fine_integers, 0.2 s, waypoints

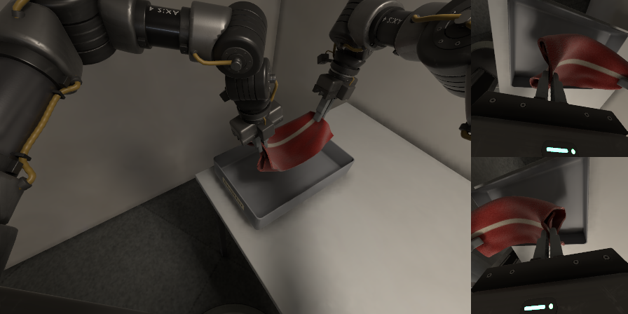R 667 -159 197, -16 17 -97, 63 -74 -24, 5. L 528 1 198, 16 -18 -97, 62 -74 24, 7. Base. Head 8 50. Camera 127 11 622, 64 9 -77, 14 -99 0
66705,-15872,19714,-27389,-10031,1409,473,52802,85,19779,27390,9960,1269,666,0,0,0,1406,8712

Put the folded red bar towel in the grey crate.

66713,-15871,19609,-27380,-10056,1406,439,52810,90,19677,27381,9992,1266,527,0,0,0,1422,8709
